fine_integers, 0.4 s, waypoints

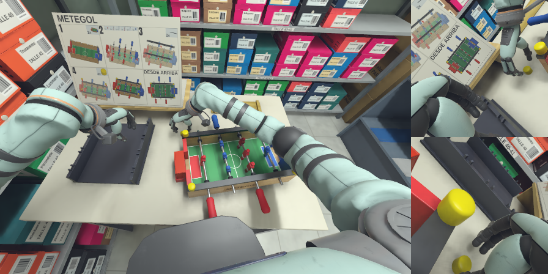R 530 -10 37, 0 0 -100, 21 98 0, 36, tips 13 15 105, 18 64 105, 3 64 105. L 447 149 170, 0 -1 -100, -92 40 -1, 34, tips 13 -16 105, 18 -63 106, 3 -63 105. Base. Head -12 49. Camera 127 -15 552, 56 -13 -82, -20 -98 2
52996,-1023,3687,3315,31203,-61,3636,1250,1479,10486,1813,6361,10528,321,6390,10523,44689,14938,16965,17273,-26235,153,3387,1251,-1627,10484,1798,-6264,10596,332,-6286,10546,0,0,0,-2009,8494

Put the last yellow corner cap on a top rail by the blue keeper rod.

53000,-1060,3701,3331,31194,-62,3663,1262,1454,10487,1809,6366,10525,324,6395,10519,44458,16657,17129,17098,-26368,125,3435,1264,-1603,10485,1795,-6270,10594,335,-6293,10543,-8,-3,0,-2013,8493
